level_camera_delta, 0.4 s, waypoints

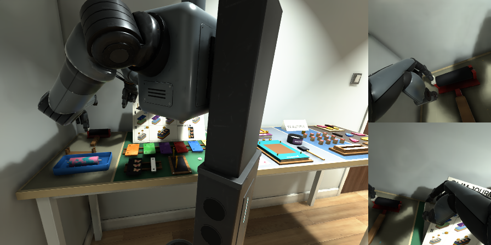R -313 188 903, -28 96 -4, 4 6 100, 10, tips 17 28 124, 25 65 124, 6 45 63, -14 43 56. L -539 322 891, 6 100 6, 49 2 -87, 17, tips 17 -23 123, 25 -69 125, 6 -43 75, -13 -40 67. Base. Camera 389, 1 29 96, 100 -4 0

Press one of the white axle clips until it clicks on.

R488512504499500500490t501510498i499490497m500500501r500500500 L500490495497500498505t499499500i500493501m500500500r500500500 B500500499
